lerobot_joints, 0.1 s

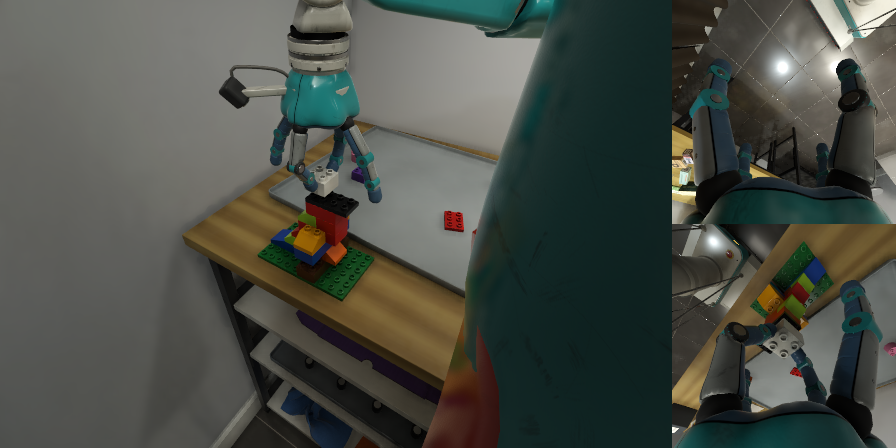R joints 13 61 -22 125 63 -99 137, 323 -361 160, 0 0 -100, -3 -100 0, 25, tips 0 -20 122, 76 0 122, 0 19 122, -76 0 122. L joints -55 49 40 137 -113 93 -88, 99 518 185, 0 0 -100, 0 -100 0, 126, tips 0 73 123, 73 0 123, 0 -73 123, -73 0 123. Torso joints 592. Base. Head -58 40. Camera 121 -72 376, 41 -65 -64, -85 -53 0
{"right_j1.pos": 12.8, "right_j2.pos": 61.5, "right_j3.pos": -22.4, "right_j4.pos": 125.0, "right_j5.pos": 62.6, "right_j6.pos": -98.6, "right_j7.pos": 137.0, "right_grip.pos": 20, "right_thumb_x.pos": 0.0, "right_thumb_y.pos": -19.8, "right_thumb_z.pos": 122.3, "right_index_x.pos": 75.7, "right_index_y.pos": 0.0, "right_index_z.pos": 121.6, "right_middle_x.pos": 0.0, "right_middle_y.pos": 18.6, "right_middle_z.pos": 122.4, "right_ring_x.pos": -75.7, "right_ring_y.pos": 0.0, "right_ring_z.pos": 121.9, "left_j1.pos": -54.7, "left_j2.pos": 49.4, "left_j3.pos": 39.9, "left_j4.pos": 137.3, "left_j5.pos": -113.3, "left_j6.pos": 93.2, "left_j7.pos": -87.6, "left_grip.pos": 100, "left_thumb_x.pos": 0.0, "left_thumb_y.pos": 72.7, "left_thumb_z.pos": 123.1, "left_index_x.pos": 72.8, "left_index_y.pos": 0.0, "left_index_z.pos": 123.1, "left_middle_x.pos": 0.0, "left_middle_y.pos": -72.8, "left_middle_z.pos": 123.1, "left_ring_x.pos": -72.8, "left_ring_y.pos": 0.0, "left_ring_z.pos": 123.1, "t1.pos": 591.7, "forward.pos": 0.0, "left.pos": 0.0, "turn_left.pos": 0.0, "pan.pos": -57.9, "tilt.pos": 40.0}

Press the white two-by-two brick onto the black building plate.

{"right_j1.pos": 12.8, "right_j2.pos": 61.4, "right_j3.pos": -22.4, "right_j4.pos": 125.0, "right_j5.pos": 62.6, "right_j6.pos": -98.5, "right_j7.pos": 136.9, "right_grip.pos": 8, "right_thumb_x.pos": 0.0, "right_thumb_y.pos": 3.1, "right_thumb_z.pos": 108.3, "right_index_x.pos": 75.7, "right_index_y.pos": 0.0, "right_index_z.pos": 121.5, "right_middle_x.pos": 0.0, "right_middle_y.pos": -12.9, "right_middle_z.pos": 100.0, "right_ring_x.pos": -75.9, "right_ring_y.pos": 0.0, "right_ring_z.pos": 121.8, "left_j1.pos": -54.7, "left_j2.pos": 49.4, "left_j3.pos": 39.9, "left_j4.pos": 137.3, "left_j5.pos": -113.3, "left_j6.pos": 93.2, "left_j7.pos": -87.6, "left_grip.pos": 100, "left_thumb_x.pos": 0.0, "left_thumb_y.pos": 72.7, "left_thumb_z.pos": 123.1, "left_index_x.pos": 72.8, "left_index_y.pos": 0.0, "left_index_z.pos": 123.1, "left_middle_x.pos": 0.0, "left_middle_y.pos": -72.8, "left_middle_z.pos": 123.1, "left_ring_x.pos": -72.8, "left_ring_y.pos": 0.0, "left_ring_z.pos": 123.1, "t1.pos": 591.7, "forward.pos": -0.1, "left.pos": 0.0, "turn_left.pos": 0.0, "pan.pos": -57.9, "tilt.pos": 39.9}
